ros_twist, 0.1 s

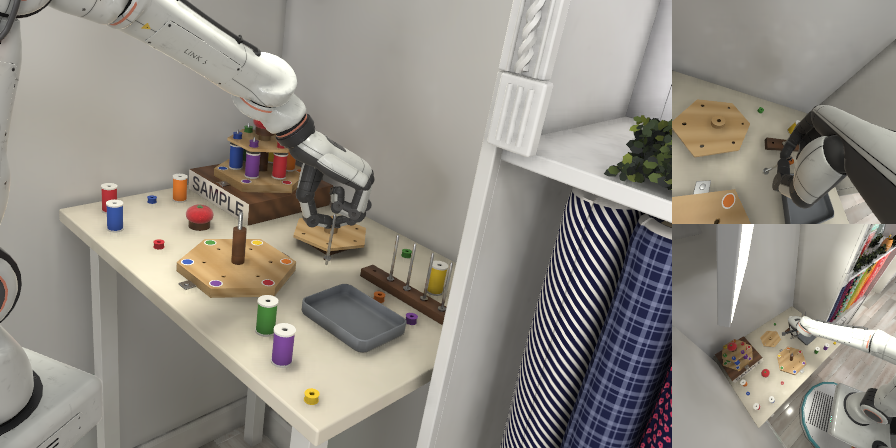R 589 -273 104, 3 -4 -100, 58 -82 5, 0, tips 25 54 154, 26 75 157, 9 63 93, -14 59 83, -31 58 75. Camera -412 -619 587, 86 30 -41, 37 -92 12

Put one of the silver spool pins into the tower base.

twist: {linear: {x: -0.148, y: 0.182, z: 0.010}, angular: {x: -0.06, y: -0.07, z: -0.01}}
gripper: {position: 0.000}
thumb: {thumb_x: 0.000, thumb_y: 0.000, thumb_z: 0.000}
index: {index_x: -0.001, index_y: -0.009, index_z: -0.005}
middle: {middle_x: 0.000, middle_y: 0.000, middle_z: 0.000}
ring: {ring_x: 0.000, ring_y: 0.000, ring_z: 0.000}
little: {little_x: 0.000, little_y: 0.000, little_z: 0.000}
